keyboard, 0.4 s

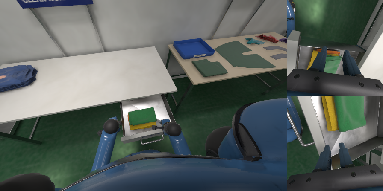R 139 744 252, -9 90 42, -18 -43 88, 24. L -197 724 253, -14 91 38, -32 -41 85, 42. Base. Head -12 55. Camera 1597, 0 82 57, 100 0 0

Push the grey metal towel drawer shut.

R> d1 r1 s4 L> a6 r1 s2 q1 z3
